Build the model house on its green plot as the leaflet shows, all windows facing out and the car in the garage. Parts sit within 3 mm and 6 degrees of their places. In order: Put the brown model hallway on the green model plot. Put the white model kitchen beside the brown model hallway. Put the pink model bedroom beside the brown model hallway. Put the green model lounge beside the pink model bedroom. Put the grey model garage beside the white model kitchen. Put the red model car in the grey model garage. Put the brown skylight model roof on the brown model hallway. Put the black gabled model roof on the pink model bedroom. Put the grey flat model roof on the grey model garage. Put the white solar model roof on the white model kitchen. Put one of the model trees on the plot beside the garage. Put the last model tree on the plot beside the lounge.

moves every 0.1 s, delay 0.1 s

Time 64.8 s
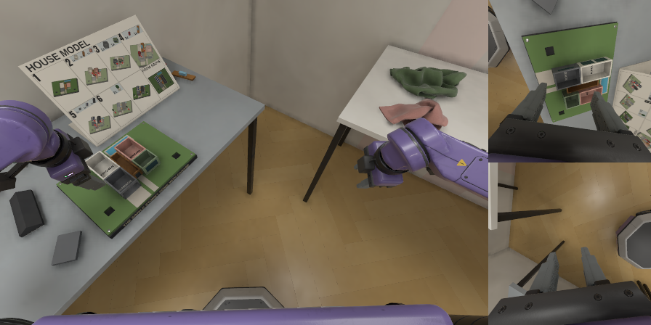C555 R574631330505595529497529404040e629575251 L403618325490595529444471577076e362576238 E499555

B563499483
B568498483
B571498485
B572498485
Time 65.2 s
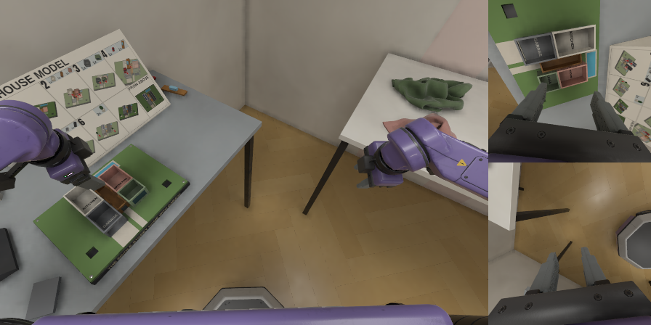C555 R574631329505596529497529404040e629575250 L403618325490595528444471577076e362576236 E499555

B572498487
B572497488
B570497490
B566498492
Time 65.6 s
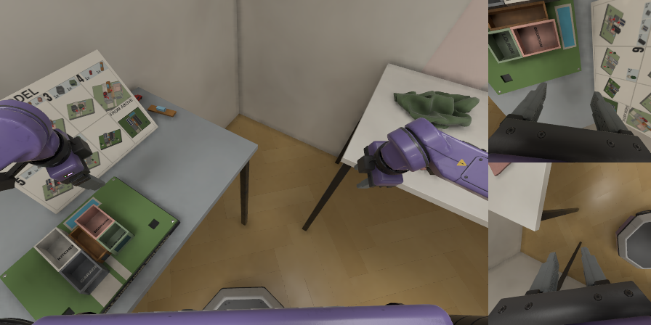C555 R574631329505596529497529404040e629575250 L403618325490595528444471577076e362576236 E499555

B561498495
B555498495
B549498496
B541498499
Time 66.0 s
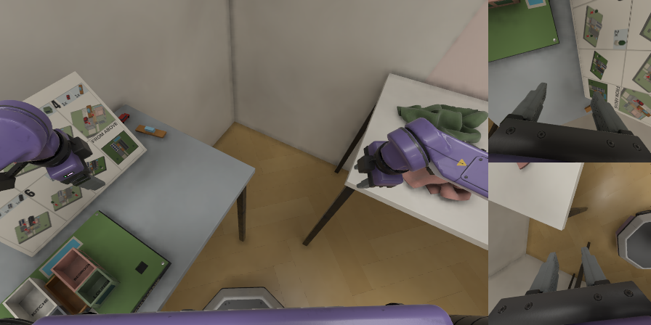C555 R574631329505596529497529404040e629575250 L403619325490595528444471577076e362576237 E499555

B533499500
B523499501
B514499502
hold
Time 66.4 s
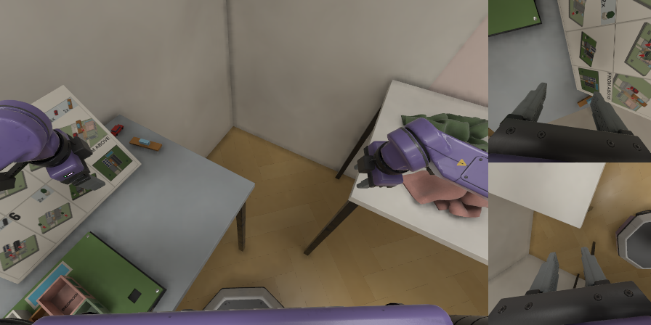C555 R574631329505596529497529404040e629575251 L403619324490596528444471578076e362576239 E499555

B501499505
R500499499 B501499512
B502499520
L499501501 B503499529
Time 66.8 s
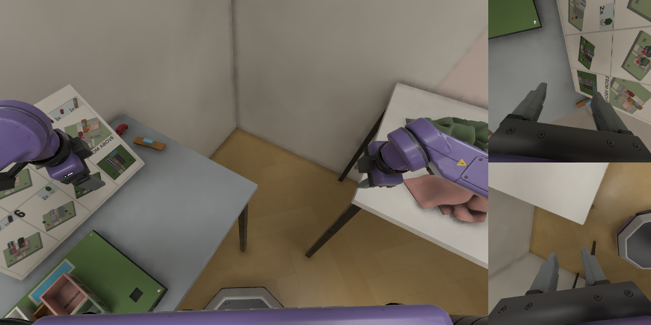C555 R574631330505596529497529404040e629575252 L403618325490595528444471577076e362576242 E499555

B504499538
R499500500 B505499546
B506499553
R499500500 L499500499 B507499560
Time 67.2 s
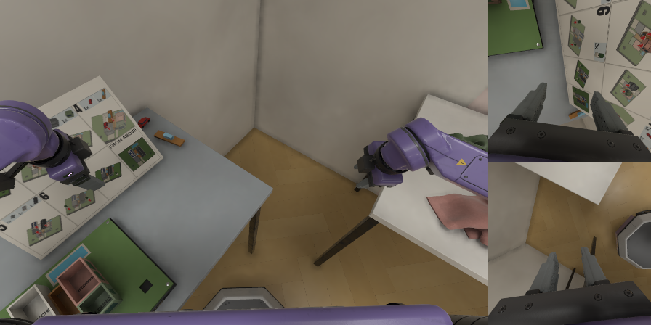C555 R574631330505596529497529404040e629575250 L403618325490595528444471577076e362577242 E499555

R499500501 B508499566
B508499572
B508499577
B509499582
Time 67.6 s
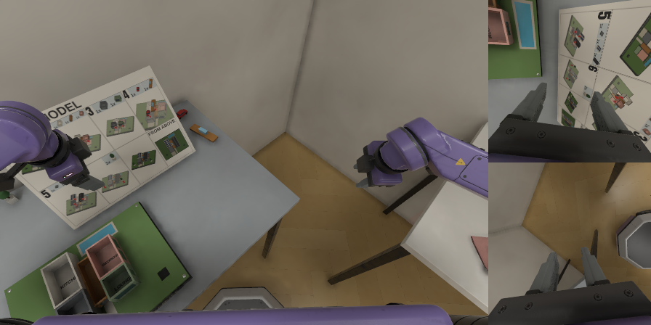C555 R574631330505596529497529404040e630575249 L402618324490595528444471577076e362577243 E499555

B510499586
R499500500 B510499589
L499500500 B510500591
L499500499 B510500591
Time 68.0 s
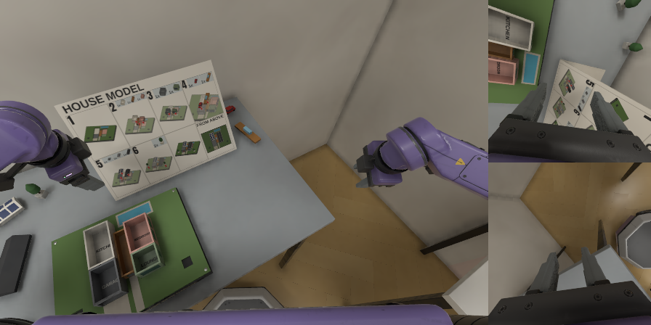C555 R574631330505596529497529404040e630575248 L402618324490595528444471577076e362577243 E499555

B510500591
B510500591
B511499589
B510499586
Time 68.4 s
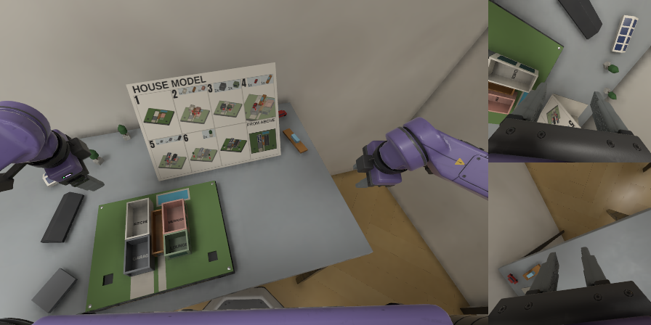C555 R573631330505596529497529404040e630575249 L402618324490595528444471577076e362578243 E499555

B510499583
B509499579
B509499573
B508499567
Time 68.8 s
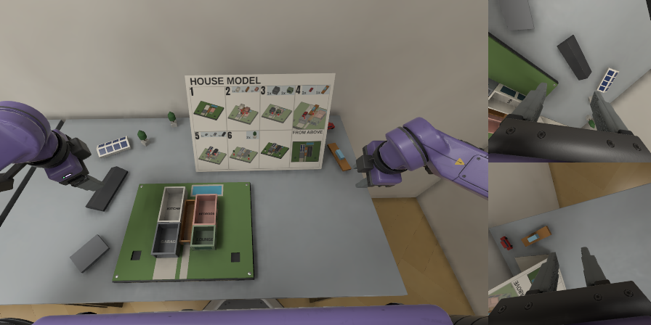C555 R573631330505596529497529404040e630575250 L402619324490595528444471577076e362578243 E499555

R501500500 L501500500 B507499560
B506499553
B506499545
R501499499 L501499500 B505499537
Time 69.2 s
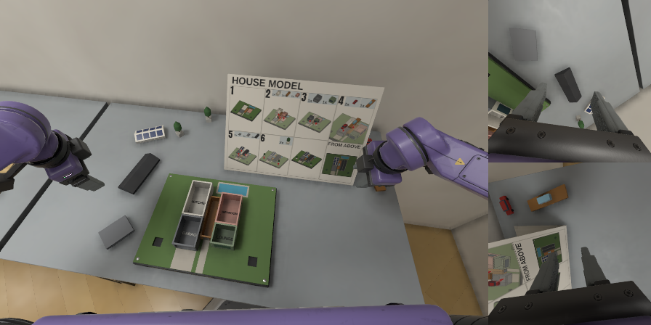C555 R574631330505596529497529404040e629575251 L402619324490595528444471577076e362577241 E499555

B504499529
R501500499 B503499519
L501500500 B502498509
R501500499 L501500501
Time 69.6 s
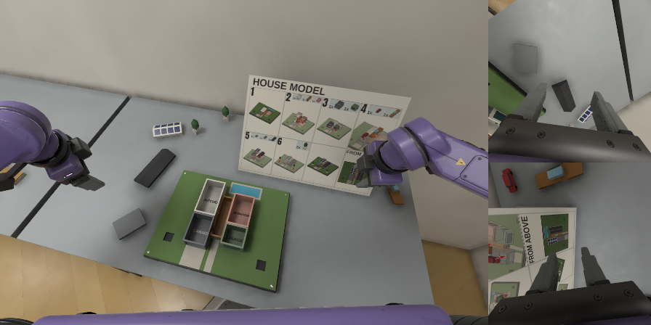C555 R574631330505596529497529404040e629575253 L403618324490595528444471577076e362577240 E499555

hold
hold
hold
hold
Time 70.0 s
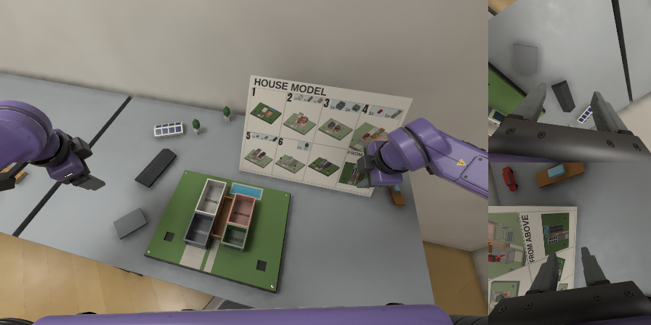C555 R574631330505596529497529404040e629575253 L403618325490595528444471577076e362576240 E499555

hold
hold
R502495499 B500500500
R504489499499500500500
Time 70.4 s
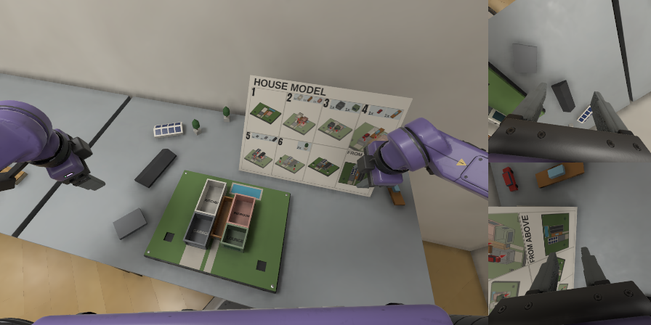C555 R574631330505596529497529404040e629575253 L403619325490595528444471577076e362576240 E499555

R508476498
R513465498498500500500
R522455497498500499500
R531452499497500499500
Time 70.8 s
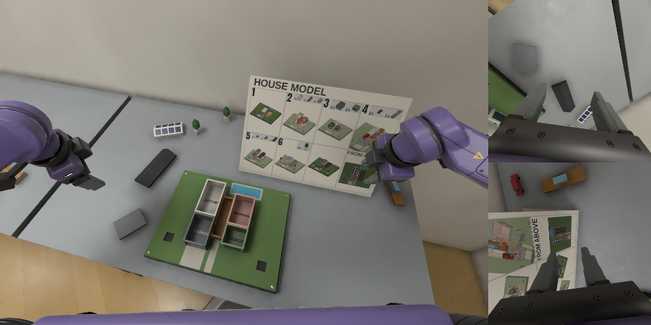C555 R577623329505596528497528404040e629575251 L403619325490595528444471577076e362576240 E499555

R542458503497500498500
R550468508496500499500
R555481517493500500500
R557490525490500501500
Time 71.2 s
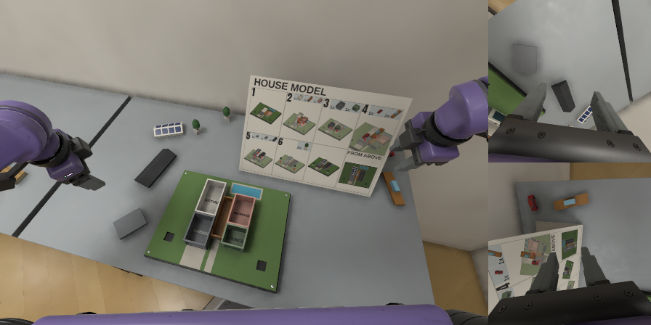C555 R590610330507597524498524403040e630574247 L403619325490595528444471577076e362576240 E499555

R554497535487500503500
R549500543485500504500
R542501551486500504500
R536501557489500503500
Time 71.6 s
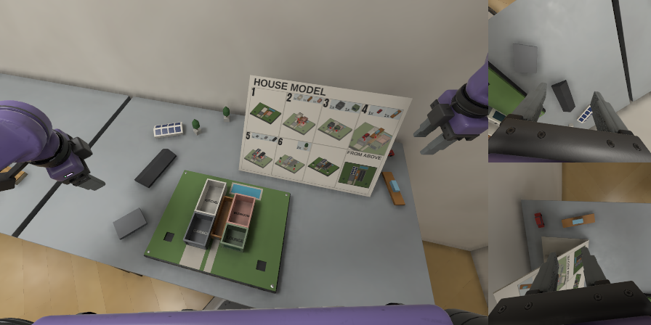C555 R607609341503599510497510401040e628572255 L403618325490595528444471577076e362577240 E499555

R531502560492500502500
R526504561e468493562
R521513555498500500500
R515525546
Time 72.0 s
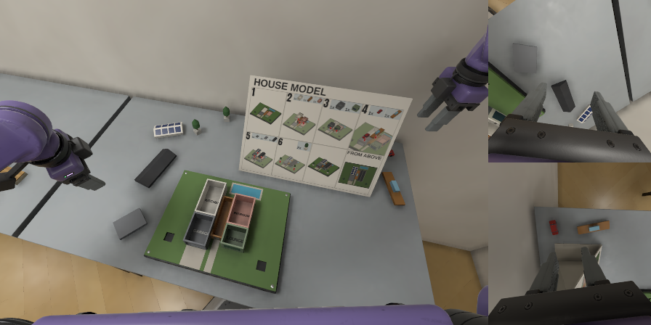C555 R617609360499600500497500400040e621568274 L403619325490595528444471577076e362577240 E499555

R510542531
R505554518
R503565508
R501569504
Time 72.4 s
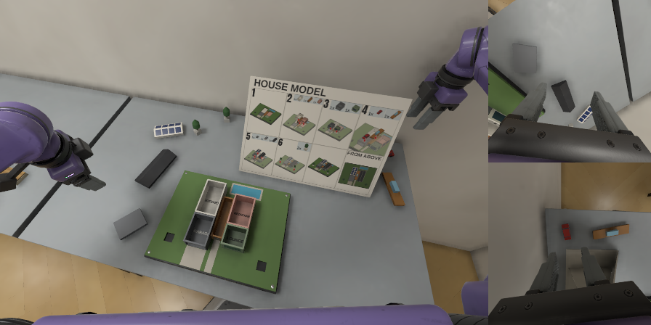C555 R621622370499600499497499400040e613572286 L403619325490595528444471577076e362577240 E499555

R500567501
R499560500
R499547500
R500533500
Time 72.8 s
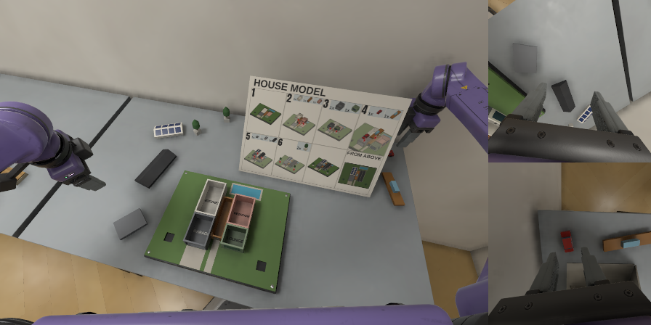C555 R621643370500600500497500400040e612580287 L403619325490595528444471577076e362577240 E499555

R500518500
hold
R500502500
hold
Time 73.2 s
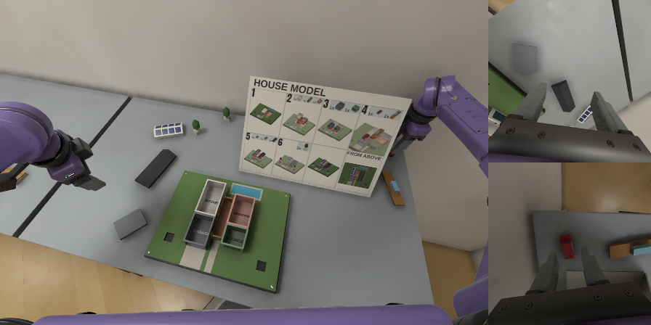C555 R621650370500600500497500400040e611583288 L403619325490595528444471577076e362577240 E499555

hold
R500504501
R500509502
R500518503
R501525503
R500525503
